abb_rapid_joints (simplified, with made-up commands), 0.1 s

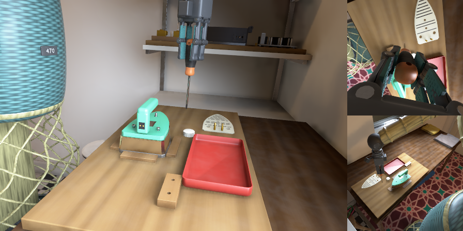R joints 132 14 58 108 -53 -64 7, 617 92 238, -1 0 -100, 92 -40 -1, 31. Torso joints 548. Camera 798 -593 280, -29 90 -31, 94 32 5
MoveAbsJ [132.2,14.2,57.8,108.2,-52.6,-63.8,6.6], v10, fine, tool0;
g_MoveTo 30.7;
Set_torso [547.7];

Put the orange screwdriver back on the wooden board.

MoveAbsJ [133.0,8.5,56.5,104.7,-48.9,-61.5,19.8], v300, fine, tool0;
g_MoveTo 21.1;
